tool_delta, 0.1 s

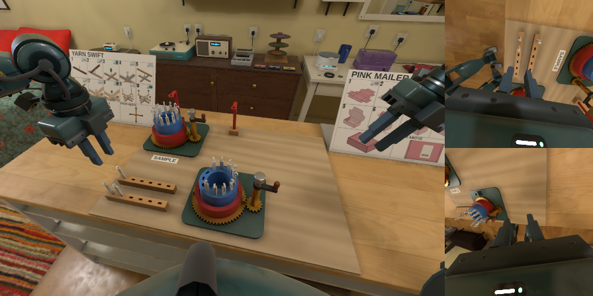R 330 265 308, -39 92 2, 91 39 -15, 34. L -276 303 303, 0 100 0, 31 0 95, 24. Base. Head -6 43. Camera 510, 0 68 73, 100 0 0

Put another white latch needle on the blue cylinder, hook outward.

R500500500500500500500 L518497558500500492500 B500500500 E501500
